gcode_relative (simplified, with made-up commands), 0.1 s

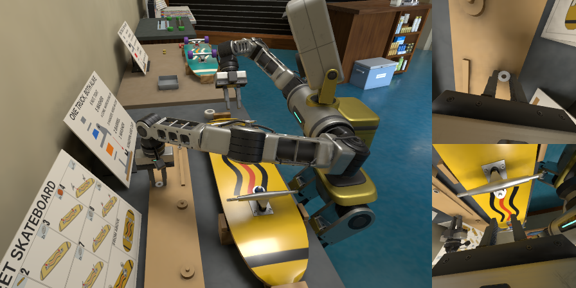R 319 -100 205, -6 61 -79, -99 -11 -1, 29. L 582 118 49, 0 0 -100, 99 10 0, 25. Base. Camera 432 802 645, -4 -83 -56, -100 6 -1

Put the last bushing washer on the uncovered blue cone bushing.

T2 G91 G1 X-6.6 Y3.2 Z7.2 A0.0 B0.0 C0.0 S0.2
